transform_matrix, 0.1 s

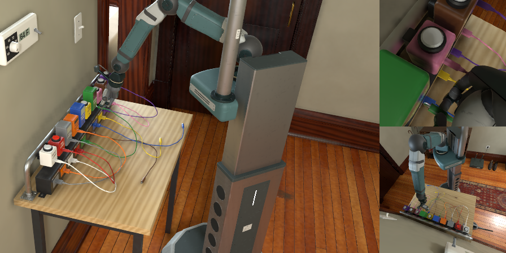R 448 441 125, -26 60 -76, 57 -54 -62, 0, tips 18 36 106, 19 55 108, 7 45 63. Base. Camera -1180 1057 1216, 69 -46 -55, -49 -86 11
matrix: 0.778 0.572 -0.260 0.448 0.594 -0.536 0.600 0.441 0.204 -0.621 -0.757 0.125; gripper: 0.000; thumb: 0.018 0.036 0.106; index: 0.019 0.055 0.108; middle: 0.007 0.045 0.063
base: 0.000 0.000 0.000

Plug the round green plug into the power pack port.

matrix: 0.780 0.569 -0.259 0.452 0.592 -0.539 0.599 0.446 0.201 -0.620 -0.758 0.126; thumb: 0.019 0.047 0.100; index: 0.020 0.045 0.102
